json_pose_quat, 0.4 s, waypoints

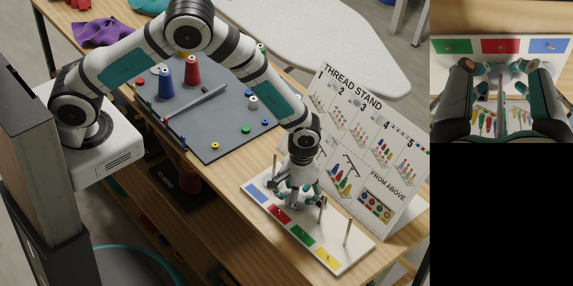R 469 -354 889, -1 0 -100, 79 61 0, 56, tips 0 -36 147, 34 -11 147, 22 29 147, -21 29 147, -34 -11 147. Base. Camera -341 -1071 2259, 41 54 -74, 80 -60 0
{"arm": {"position": [0.469, -0.354, 0.889], "rotation": [0.002, -0.440, -0.898, 0.001], "gripper": 0.056, "thumb": [0.000, -0.036, 0.147], "index": [0.034, -0.011, 0.147], "middle": [0.022, 0.029, 0.147], "ring": [-0.021, 0.029, 0.147], "little": [-0.034, -0.011, 0.147]}, "base": [0.000, 0.000, 0.000]}

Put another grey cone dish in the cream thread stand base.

{"arm": {"position": [0.472, -0.333, 0.979], "gripper": 0.068, "thumb": [0.000, -0.042, 0.147], "index": [0.040, -0.013, 0.147], "middle": [0.024, 0.034, 0.147], "ring": [-0.025, 0.034, 0.147], "little": [-0.040, -0.013, 0.147]}}
